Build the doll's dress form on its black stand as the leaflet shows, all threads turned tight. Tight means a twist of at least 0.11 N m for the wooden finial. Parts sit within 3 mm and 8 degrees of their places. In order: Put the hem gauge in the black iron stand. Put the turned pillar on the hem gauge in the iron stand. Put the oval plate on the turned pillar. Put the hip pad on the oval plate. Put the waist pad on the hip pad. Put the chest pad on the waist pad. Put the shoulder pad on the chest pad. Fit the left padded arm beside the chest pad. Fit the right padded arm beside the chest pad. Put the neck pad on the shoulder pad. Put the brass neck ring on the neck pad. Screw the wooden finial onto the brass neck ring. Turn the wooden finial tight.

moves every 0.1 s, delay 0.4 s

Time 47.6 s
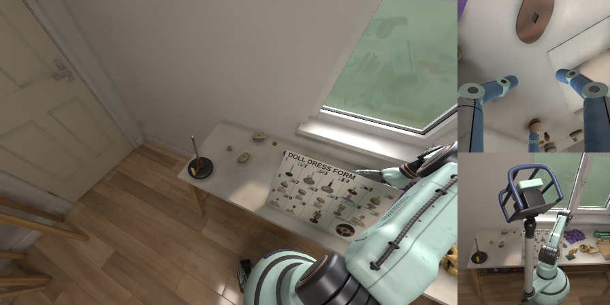C552 R672673331469595498406469489101t500466646i541520650m417548640e627572293

R510505489
hold
R501500500
hold
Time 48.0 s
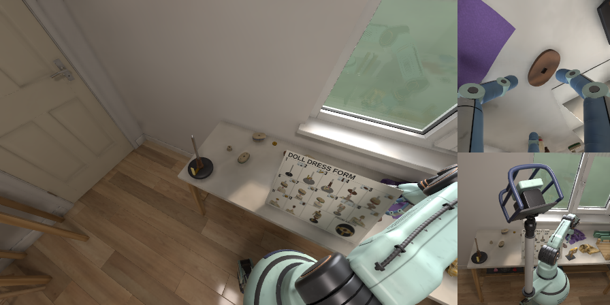C552 R686680317470595497406470486101t500466646i541520650m417548640e634582286

R500500500
Rt500506501i500502498
Rt500506504i514511499
Rt500518496
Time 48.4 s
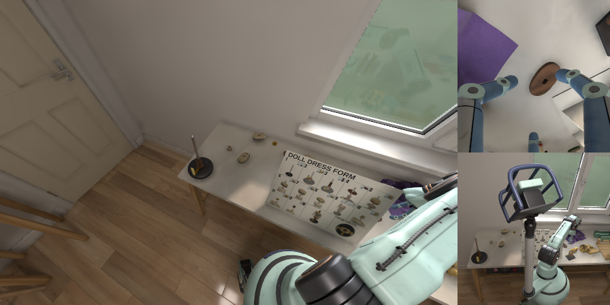C552 R689681314471596497405471486101t500466646i541520650m417548640e636585284

Rt500522493i515510499
Rt500522491i515510497
Rt500518492i515509496
Rt500516492i514508495
